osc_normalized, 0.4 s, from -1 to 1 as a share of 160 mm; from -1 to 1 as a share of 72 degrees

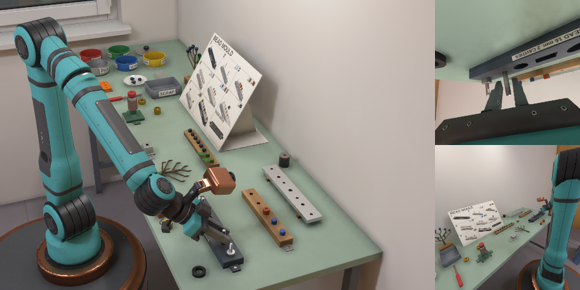R 463 -442 51, 78 -17 -60, 22 98 0, 22. Camera 130 -1571 1050, 23 82 -52, 97 -26 1

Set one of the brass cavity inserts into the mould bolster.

[0.000, 0.043, 0.200, 0.001, 0.001, 0.010, 0.61]
